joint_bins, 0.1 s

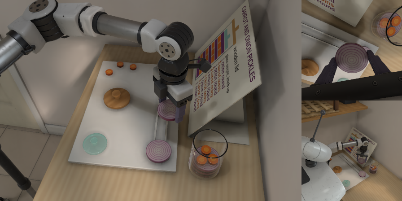R joints -69 100 84 91 80 95 -62, 744 216 151, 1 0 -100, 64 -77 0, 70. Torso joints 605. Base. Camera 765 -260 717, -11 66 -75, 99 15 -1

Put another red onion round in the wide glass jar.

134 128 128 123 128 130 104 153 128 128 128 128
